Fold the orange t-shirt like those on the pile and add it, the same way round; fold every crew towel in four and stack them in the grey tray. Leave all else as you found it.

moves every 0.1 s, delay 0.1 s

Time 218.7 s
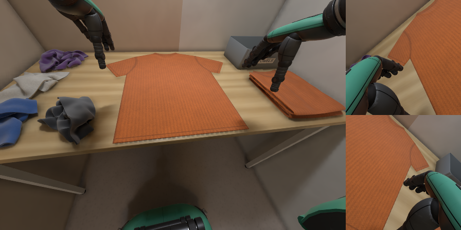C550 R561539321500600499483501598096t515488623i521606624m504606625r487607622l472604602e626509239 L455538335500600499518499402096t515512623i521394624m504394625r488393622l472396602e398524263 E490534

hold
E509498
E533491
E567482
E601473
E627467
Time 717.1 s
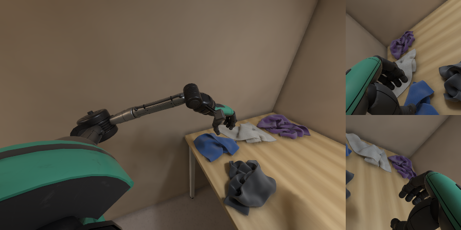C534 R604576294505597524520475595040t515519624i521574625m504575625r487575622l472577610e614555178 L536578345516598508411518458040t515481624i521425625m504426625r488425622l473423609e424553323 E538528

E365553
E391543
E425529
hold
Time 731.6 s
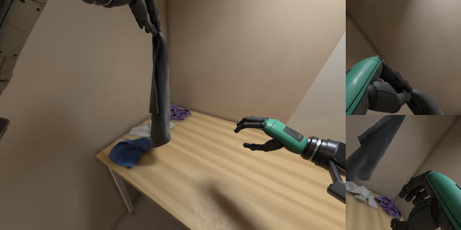C531 R559567322456571555456429556040t515519624i521574625m504575625r487575622l472577610e625515215 L488492352530571564470571436000t514460624i522449626m505452624r488453622l472451609e408534286 E500524

hold
hold
hold
hold
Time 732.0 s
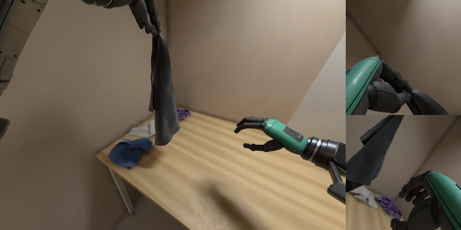C531 R559567322456571555456429556040t515519624i521574625m504575625r487575622l472577610e625515215 L488492352530571564470571436000t514460624i522449626m505452624r488453622l472451609e408534286 E500524

hold
hold
hold
hold
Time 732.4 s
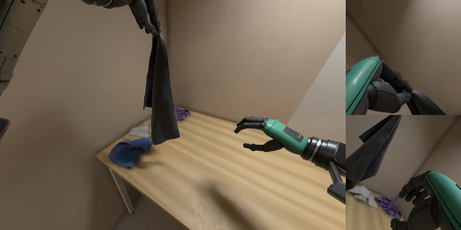C531 R559567322456571555456429556040t515519624i521574625m504575625r487575622l472577610e625515215 L488492352530571564470571436000t514460624i522449626m505452624r488453622l472451609e408534286 E500524

hold
hold
hold
hold
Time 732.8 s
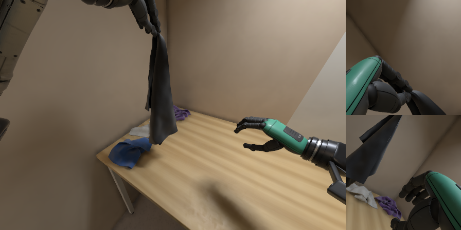C531 R559567322456571555456429556040t515519624i521574625m504575625r487575622l472577610e625515215 L488492352530571564470571436000t514460624i522449626m505452624r488453622l472451609e408534286 E500524

hold
hold
hold
hold
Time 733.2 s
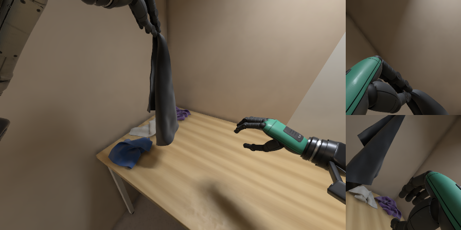C531 R559567322456571555456429556040t515519624i521574625m504575625r487575622l472577610e625515215 L488492352530571564470571436000t514460624i522449626m505452624r488453622l472451609e408534286 E500524

hold
hold
hold
hold
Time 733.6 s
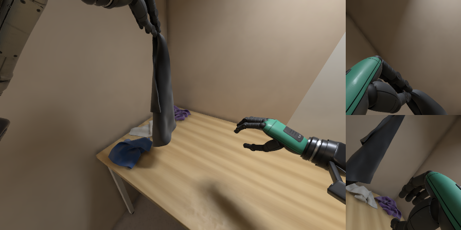C531 R559567322456571555456429556040t515519624i521574625m504575625r487575622l472577610e625515215 L488492352530571564470571436000t514460624i522449626m505452624r488453622l472451609e408534286 E500524

hold
hold
hold
hold
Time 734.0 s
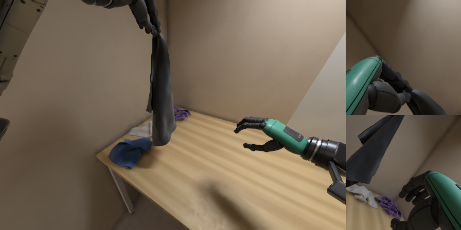C531 R559567322456571555456429556040t515519624i521574625m504575625r487575622l472577610e625515215 L488492352530571564470571436000t514460624i522449626m505452624r488453622l472451609e408534286 E500524

hold
hold
hold
hold
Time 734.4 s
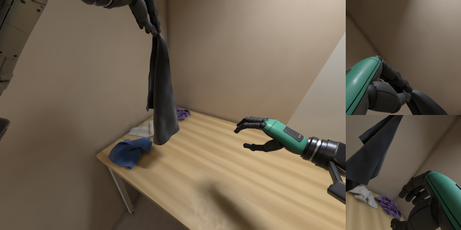C531 R559567322456571555456429556040t515519624i521574625m504575625r487575622l472577610e625515215 L488492352530571564470571436000t514460624i522449626m505452624r488453622l472451609e408534286 E500524

hold
hold
hold
hold
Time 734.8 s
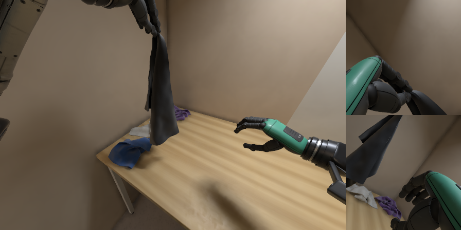C531 R559567322456571555456429556040t515519624i521574625m504575625r487575622l472577610e625515215 L488492352530571564470571436000t514460624i522449626m505452624r488453622l472451609e408534286 E500524

hold
hold
hold
hold
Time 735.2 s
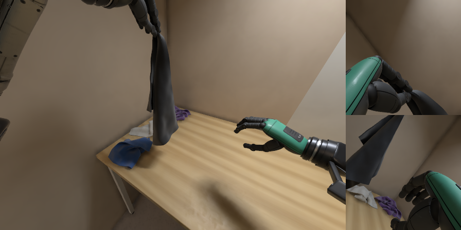C531 R559567322456571555456429556040t515519624i521574625m504575625r487575622l472577610e625515215 L488492352530571564470571436000t514460624i522449626m505452624r488453622l472451609e408534286 E500524

hold
hold
hold
hold
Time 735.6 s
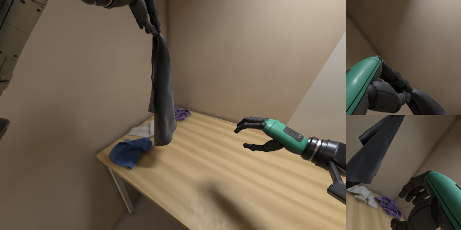C531 R559567322456571555456429556040t515519624i521574625m504575625r487575622l472577610e625515215 L488492352530571564470571436000t514460624i522449626m505452624r488453622l472451609e408534286 E500524

hold
hold
hold
hold
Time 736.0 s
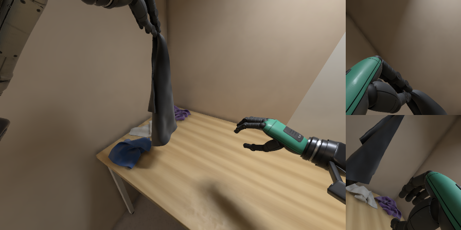C531 R559567322456571555456429556040t515519624i521574625m504575625r487575622l472577610e625515215 L488492352530571564470571436000t514460624i522449626m505452624r488453622l472451609e408534286 E500524

hold
hold
hold
hold
